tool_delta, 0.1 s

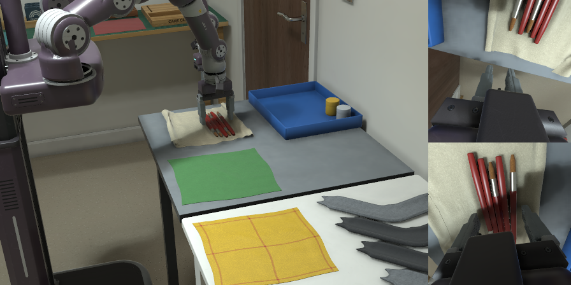R -27 739 1713, 0 100 2, 94 0 34, 80. L -42 703 1877, 1 100 -2, -94 1 -35, 26. Base. Camera 766, -2 43 90, 100 5 0

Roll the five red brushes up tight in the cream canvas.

R499501507500500500500 B500500500
